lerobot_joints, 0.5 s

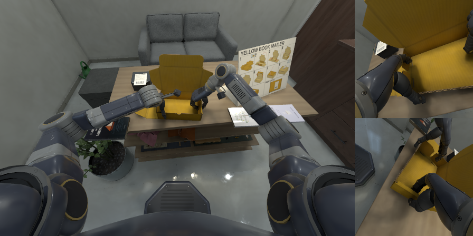R joints 29 64 -63 67 79 -87 -57, 545 -124 34, -1 -16 -99, 5 99 -16, 11, tips 14 30 123, 21 55 123, 6 55 120, -11 43 56, -22 41 51. L joints 32 68 -87 99 35 -81 80, 533 77 43, 1 -14 -99, -98 -20 2, 96, tips 15 14 120, 21 -112 119, 6 -114 120, -14 -119 115, -28 -112 96. Torso joints 501. Base. Head 0 54. Camera 107 0 552, 58 0 -82, 0 -100 0
{"right_j1.pos": 29.0, "right_j2.pos": 64.5, "right_j3.pos": -62.9, "right_j4.pos": 67.0, "right_j5.pos": 79.2, "right_j6.pos": -87.2, "right_j7.pos": -57.3, "right_grip.pos": 11, "right_thumb_x.pos": 14.3, "right_thumb_y.pos": 29.7, "right_thumb_z.pos": 123.0, "right_index_x.pos": 21.2, "right_index_y.pos": 55.2, "right_index_z.pos": 123.1, "right_middle_x.pos": 5.7, "right_middle_y.pos": 55.3, "right_middle_z.pos": 120.4, "right_ring_x.pos": -10.5, "right_ring_y.pos": 43.5, "right_ring_z.pos": 55.8, "right_little_x.pos": -21.9, "right_little_y.pos": 41.4, "right_little_z.pos": 50.8, "left_j1.pos": 32.2, "left_j2.pos": 68.4, "left_j3.pos": -86.9, "left_j4.pos": 99.1, "left_j5.pos": 35.2, "left_j6.pos": -81.0, "left_j7.pos": 80.0, "left_grip.pos": 100, "left_thumb_x.pos": 14.9, "left_thumb_y.pos": 13.8, "left_thumb_z.pos": 120.3, "left_index_x.pos": 20.8, "left_index_y.pos": -111.9, "left_index_z.pos": 118.8, "left_middle_x.pos": 6.0, "left_middle_y.pos": -113.6, "left_middle_z.pos": 119.7, "left_ring_x.pos": -14.0, "left_ring_y.pos": -119.4, "left_ring_z.pos": 114.6, "left_little_x.pos": -28.4, "left_little_y.pos": -112.4, "left_little_z.pos": 96.3, "t1.pos": 501.2, "forward.pos": 0.0, "left.pos": 0.0, "turn_left.pos": 0.0, "pan.pos": 0.0, "tilt.pos": 54.5}

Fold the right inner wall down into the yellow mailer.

{"right_j1.pos": 35.2, "right_j2.pos": 56.7, "right_j3.pos": -55.8, "right_j4.pos": 64.1, "right_j5.pos": 91.0, "right_j6.pos": -84.7, "right_j7.pos": -71.2, "right_grip.pos": 11, "right_thumb_x.pos": 15.7, "right_thumb_y.pos": 38.4, "right_thumb_z.pos": 121.1, "right_index_x.pos": 22.4, "right_index_y.pos": 58.9, "right_index_z.pos": 123.5, "right_middle_x.pos": 5.7, "right_middle_y.pos": 61.0, "right_middle_z.pos": 123.6, "right_ring_x.pos": -9.5, "right_ring_y.pos": 40.5, "right_ring_z.pos": 64.8, "right_little_x.pos": -20.9, "right_little_y.pos": 39.4, "right_little_z.pos": 58.3, "left_j1.pos": 32.2, "left_j2.pos": 68.2, "left_j3.pos": -86.9, "left_j4.pos": 98.9, "left_j5.pos": 35.2, "left_j6.pos": -80.8, "left_j7.pos": 80.2, "left_grip.pos": 100, "left_thumb_x.pos": 14.8, "left_thumb_y.pos": 15.5, "left_thumb_z.pos": 120.2, "left_index_x.pos": 20.8, "left_index_y.pos": -114.0, "left_index_z.pos": 119.0, "left_middle_x.pos": 3.9, "left_middle_y.pos": -115.1, "left_middle_z.pos": 119.3, "left_ring_x.pos": -12.3, "left_ring_y.pos": -116.4, "left_ring_z.pos": 116.0, "left_little_x.pos": -28.3, "left_little_y.pos": -112.6, "left_little_z.pos": 95.9, "t1.pos": 501.0, "forward.pos": 0.0, "left.pos": -0.1, "turn_left.pos": 0.0, "pan.pos": 0.0, "tilt.pos": 54.5}
